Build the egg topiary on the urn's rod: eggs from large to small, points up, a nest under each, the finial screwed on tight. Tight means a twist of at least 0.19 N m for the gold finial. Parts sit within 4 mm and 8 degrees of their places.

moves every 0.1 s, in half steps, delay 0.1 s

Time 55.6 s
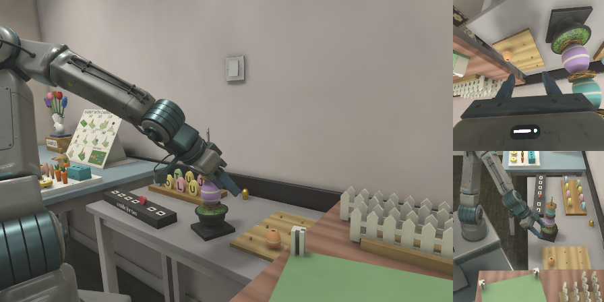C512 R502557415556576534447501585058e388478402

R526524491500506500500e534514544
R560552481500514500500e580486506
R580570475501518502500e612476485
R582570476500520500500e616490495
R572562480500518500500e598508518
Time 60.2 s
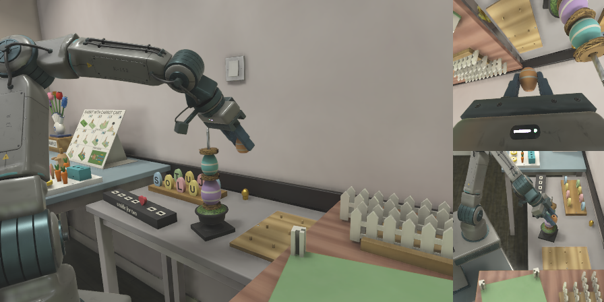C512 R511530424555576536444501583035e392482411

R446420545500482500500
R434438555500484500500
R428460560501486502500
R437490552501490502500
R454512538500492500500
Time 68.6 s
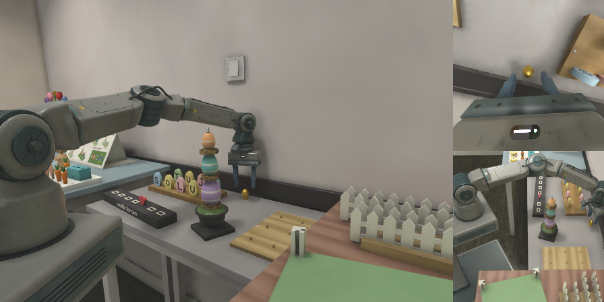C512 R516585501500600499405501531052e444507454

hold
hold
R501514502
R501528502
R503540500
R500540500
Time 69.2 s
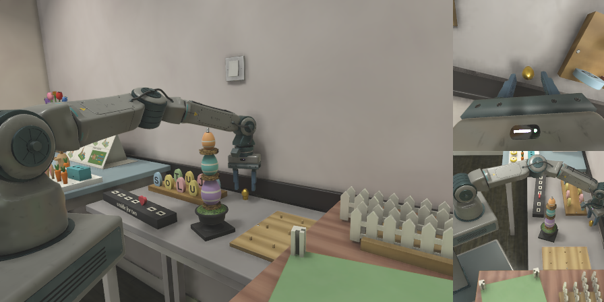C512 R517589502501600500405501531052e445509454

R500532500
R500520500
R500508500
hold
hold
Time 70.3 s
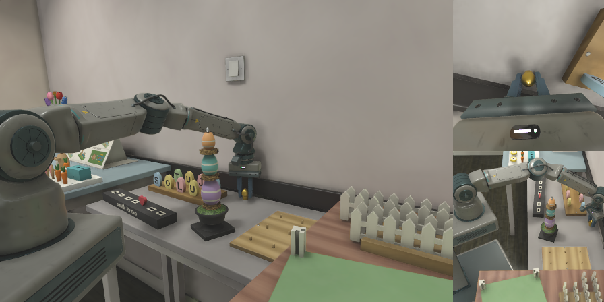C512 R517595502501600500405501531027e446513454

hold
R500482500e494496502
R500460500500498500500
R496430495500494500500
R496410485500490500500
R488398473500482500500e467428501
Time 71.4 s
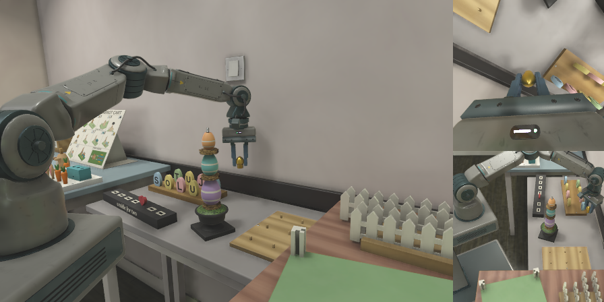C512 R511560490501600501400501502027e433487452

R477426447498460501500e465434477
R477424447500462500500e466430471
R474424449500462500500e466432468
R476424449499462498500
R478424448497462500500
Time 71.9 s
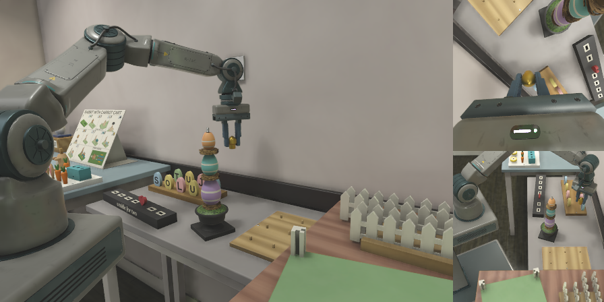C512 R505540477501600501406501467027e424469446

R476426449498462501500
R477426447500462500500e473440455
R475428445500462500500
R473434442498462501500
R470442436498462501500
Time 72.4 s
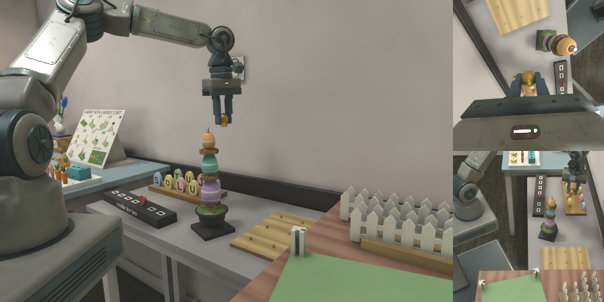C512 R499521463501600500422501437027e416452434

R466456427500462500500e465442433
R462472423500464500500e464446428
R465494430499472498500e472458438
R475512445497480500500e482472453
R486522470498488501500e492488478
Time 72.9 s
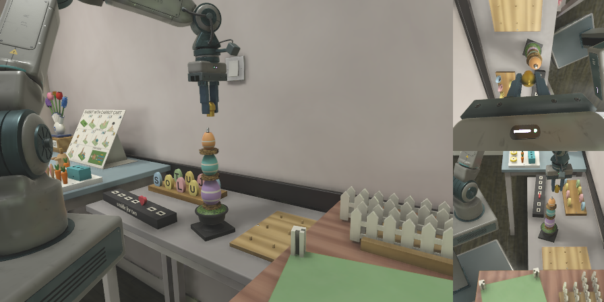C512 R490514444501600501445501417027e408438416

R497520490e499498498
hold
R500502500
hold
R500500500
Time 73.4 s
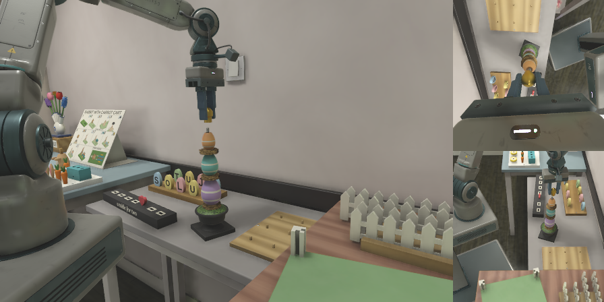C512 R489517442501600500448500415027e408436414

R500502500
R499508498
R497516497
R497520497
R500520500
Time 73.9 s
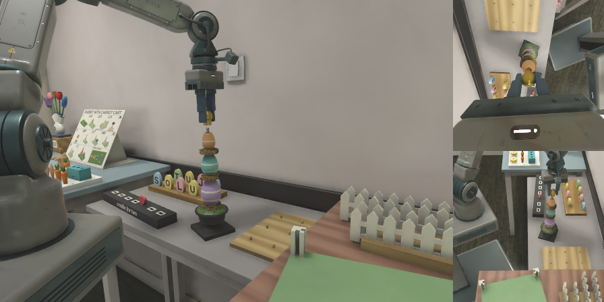C512 R489519441501600500448500415027e408437414

R498516501
R500514500
hold
hold
hold
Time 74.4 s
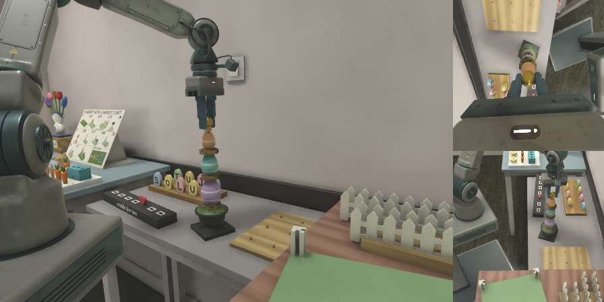C512 R489523441501600500448500415027e408437415

hold
R501500502
R501502502
R500504503
R500500500
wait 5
R500500500500546500500
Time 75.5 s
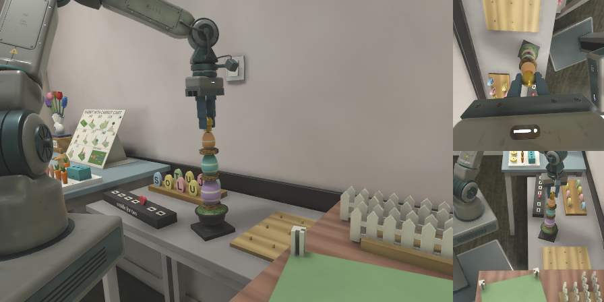C512 R489523441501600500448500415027e408437415

R500500500500590500500e479528541
R500500500500610500500e475538554
R500500500500610500500e476544556
R500500500500612500500
R500500500500612500500e482548554
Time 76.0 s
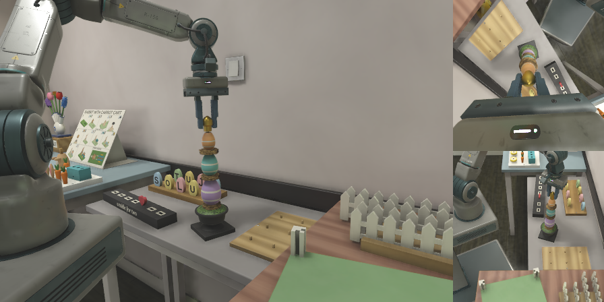C512 R489523441501600500402501479027e404444425

R500500500500612500500
R499500498500610500500e488554551
R499500498500610500500
R499500498500612500500e494556546
R499500498500612500500
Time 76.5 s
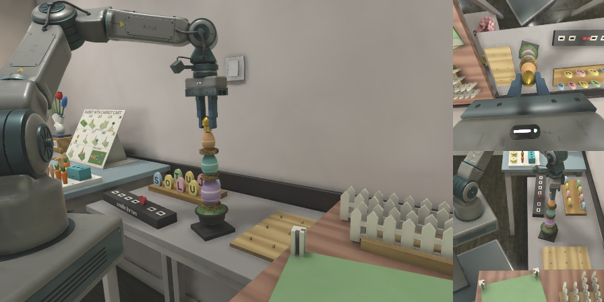C512 R489523441501600500430501572027e400457438

R500502500500610500500e501554538
R499500498500610500500e504554536
R500500500500612500500
R500500500500612500500e507552530
R500500500500612500500
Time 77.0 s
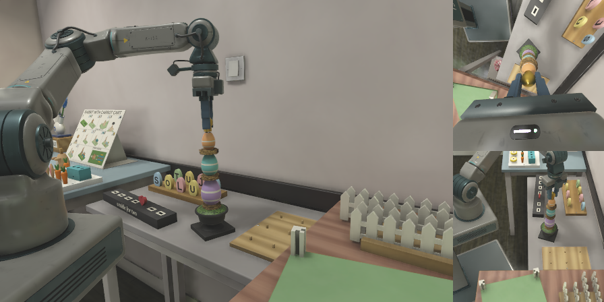C512 R489523441501600500523500597027e400471447

R500500500500612500500e510550525
R500500500503610500500e505524512
R500500500500610500500e501508504
R500500500500612500500e499496498
R501500502500612500500e497494497
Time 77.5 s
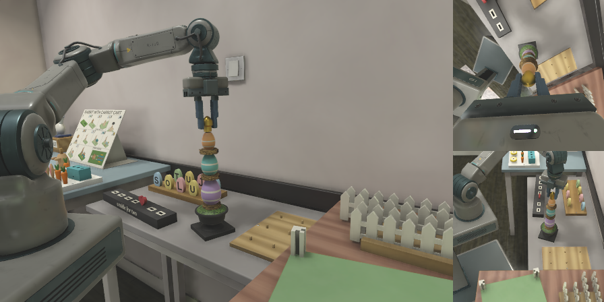C512 R489523441501600500595499533027e402480452

R501500502500610500500e500500500
R501500502500610500500e501502502
R501500502500604500500e501504502
R501500502500568500500
hold
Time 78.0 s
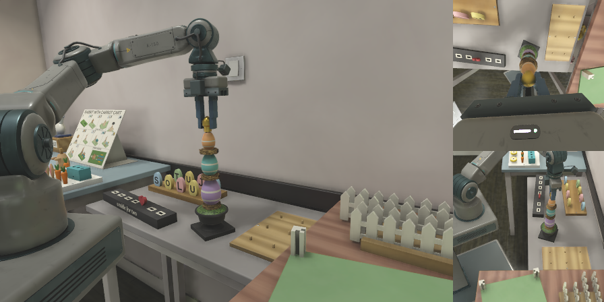C512 R488523441501600500581499442027e402480452

hold
hold
R501500502500454500510
R501500502500406500500e492456478
R500500500500384500500
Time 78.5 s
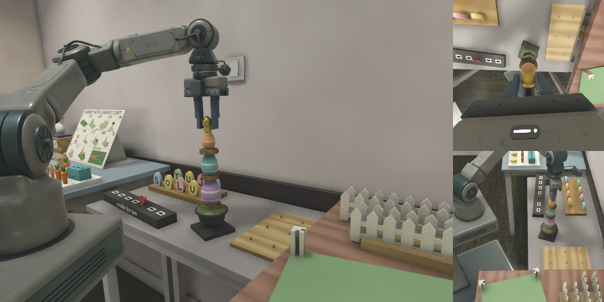C512 R489523441501600500590499456037e402479452

R499500498500384500500e494448471
R500500500500384500500
R500500500500384500500e498448466
R500500500500384500500
R500500500500384500500e501446460
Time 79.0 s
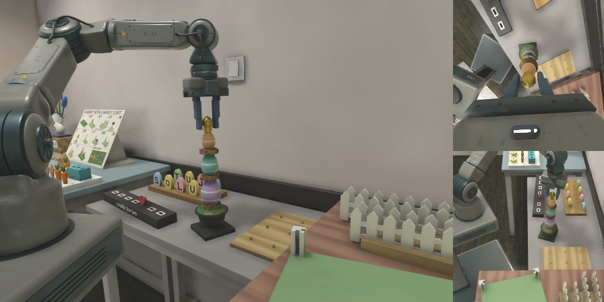C512 R489523441501600500583500556037e400465443

R500498500500384500500
R500498500500384500500e506448454
R500500500502384499500
R500500500500386500500e512450451
R499498498500386500500
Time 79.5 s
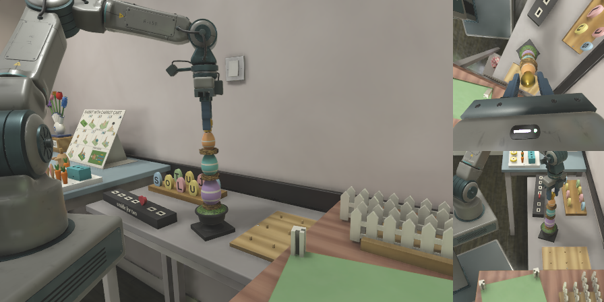C512 R489523441501600500493500600037e402450431

R500498500500384500500e519456448
R500500500500384500500
R500500500499384498500
R500498500500384500500e525464446
R500498500500384500500
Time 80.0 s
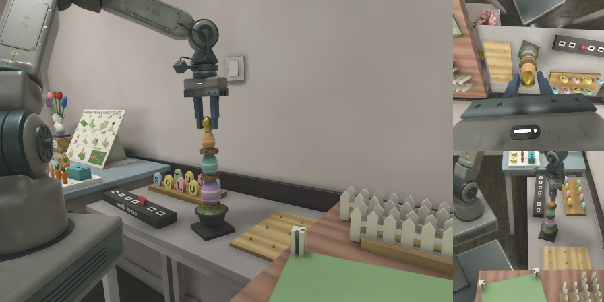C512 R489523441501600500410501544037e407439417

R500500500500386500500e525474456
R500500500502386499500
R500500500500384500500
R500498500500384500500e522486467
R500498500500384500500
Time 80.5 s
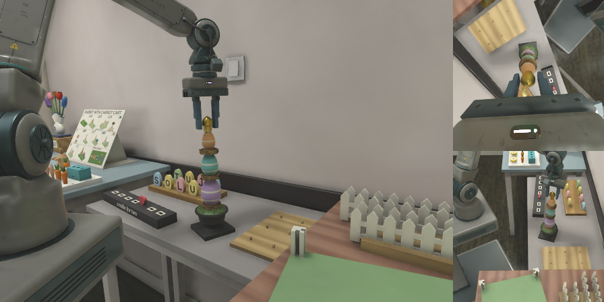C512 R489523441500600500417500444037e415432405

R498500501500394500482
R500500500502438499500
R500500500502490499500
R500500500500550500500e489506515
R500500500500592500500
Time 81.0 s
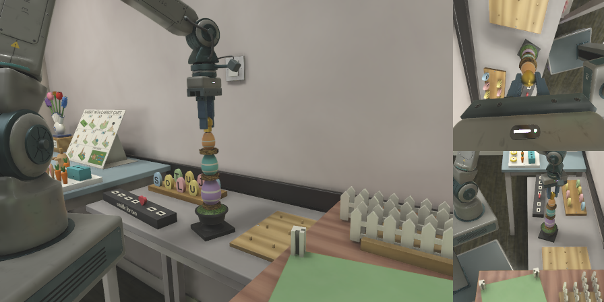C512 R489523441501600500457500410027e418430400

R500502500500612500500
R500502500500616500500e475514536
R500502500500616500500
R499502498500614500500e472522544
R499502498500614500500
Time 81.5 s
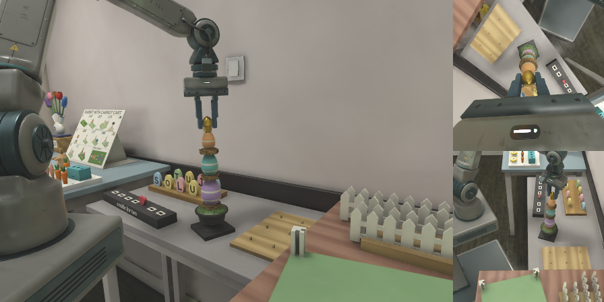C512 R489523441501600500401501488027e413433408

R499502498500614500500e472530551
R499502498500614500500
R499502498500616500500e472538557
R499502498500616500500
R497502500500614500500e478548558
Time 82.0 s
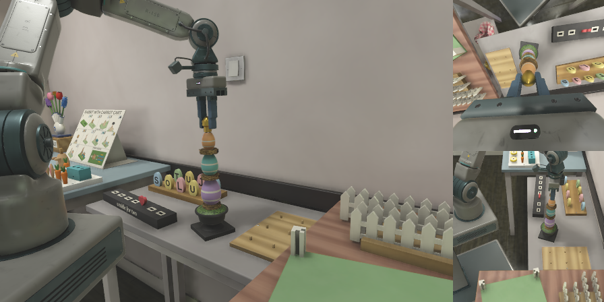C512 R489523441501600500439501579027e406441421

R497502500501614502500
R497502500501614502500e483554555
R497502500501616502500
R497502500500616500500
R498502501500614500500e493556548
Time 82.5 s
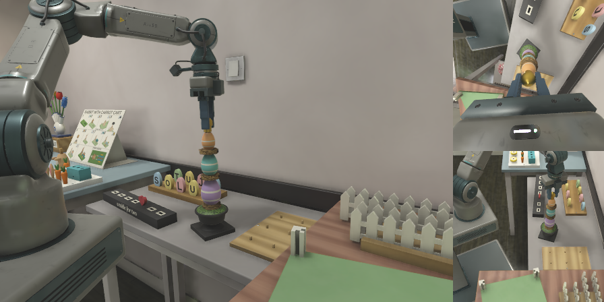C512 R489523441501600500537500593027e401454435

R498502501500614500500
R498502501500614500500e499558543
R500502500500614500500
R501502502500616500500e504556536
R501502502500616500500
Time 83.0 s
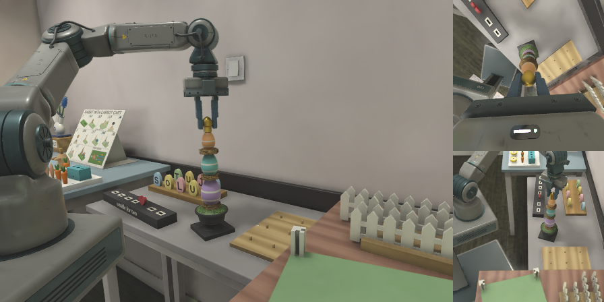C512 R489523441501600500599499516027e400468445

R501502502500614500500e510556531
R501502502500606500500
R501502502500570500500
hold
hold
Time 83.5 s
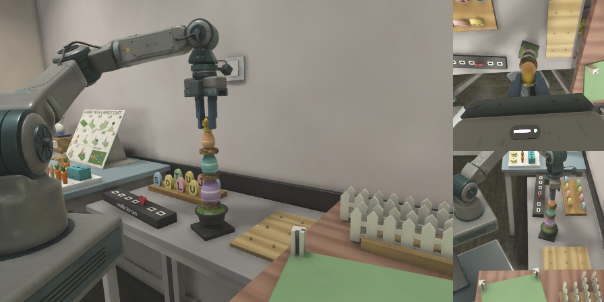C512 R488523441501600500578499438027e401479452

hold
R500500500500500500500
hold
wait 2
R503502500500452500510
R503502500500406500500e495458478
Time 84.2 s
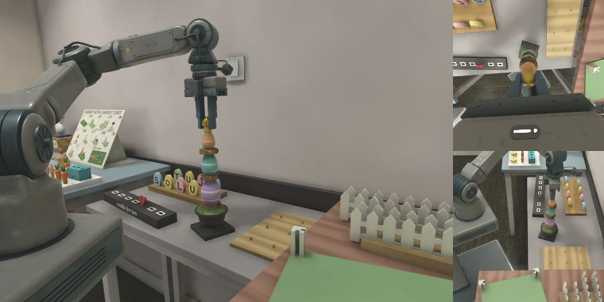C512 R488523441501600500578499437027e401480452

R503502500500386500500
R501500502500384500500e494450471
R500498500500384500500
R500500500500384500500e496448467
R499500498502384499500
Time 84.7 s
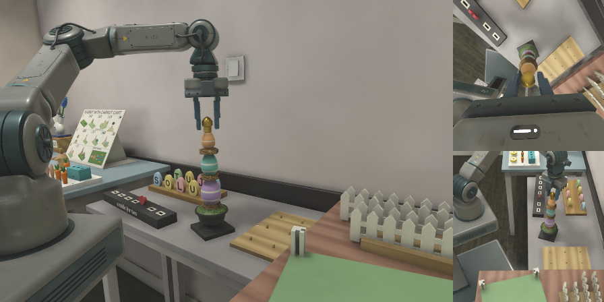C512 R489523441500600500596500527037e400467445

R500500500500384500500e501446460
R500498500500384500500
R501498502500384500500e507448455
R500500500500384500500
R500500500500384500500e512452449
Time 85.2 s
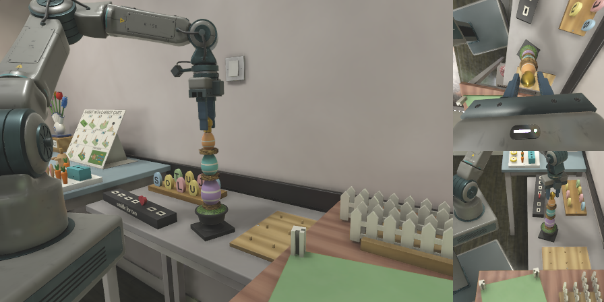C512 R489523441500600500524500597037e401453434

R500500500502384499500
R500498500502386499500e518454446
R499498498499386498500
R500500500499384498500
R500500500500384500500e526468447
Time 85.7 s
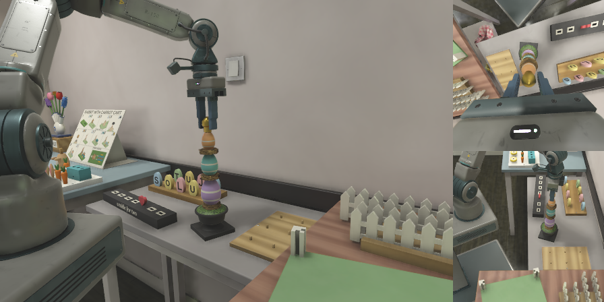C512 R489523441501600500428500570037e406440420

R500498500500384500500
R498500501500384500500
R500498500500386500500e525478458
R502498499500386500500
R498500501500384500500
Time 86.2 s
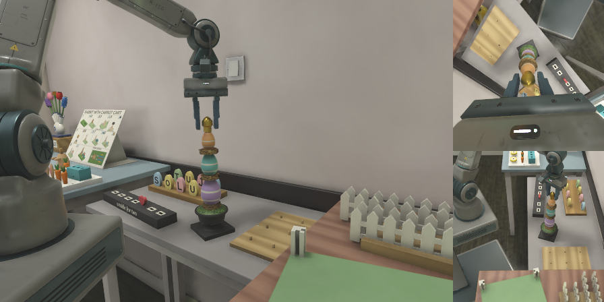C512 R489523441500600500404500473037e413433407

R500500500502384499500e519488469
R502500499502394499481
R500500500499436498500
R500500500500490500500
R500500500500550500500
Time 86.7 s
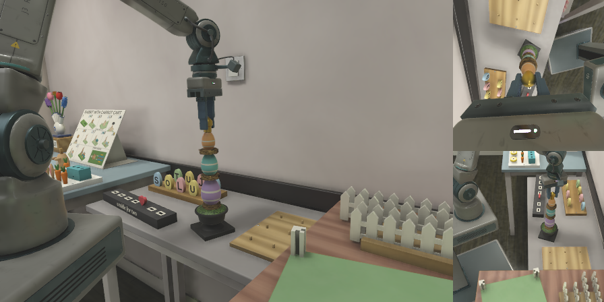C512 R489523441501600500462501408027e418430400

R500500500500592500500e484508524
R500500500500612500500
R500500500500616500500e477514535
R500500500500616500500
R500500500500614500500e473522543
